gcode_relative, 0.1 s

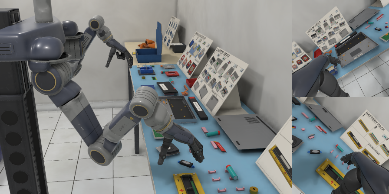R 463 -350 112, 0 0 -100, 98 18 0, 96, tips 15 -12 123, 21 106 124, 4 106 125, -13 107 122, -28 104 102. L 296 356 226, -6 -5 -100, -100 -2 6, 96, tips 15 12 123, 23 -106 124, 6 -106 125, -10 -40 66, -21 -39 59. Base. Camera 282 -1125 620, 9 93 -36, 99 -10 0

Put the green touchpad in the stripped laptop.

T2 G91 G1 X-1.4 Y-2.9 Z-16.4 A-1.6 B2.1 C0.4 S96.0
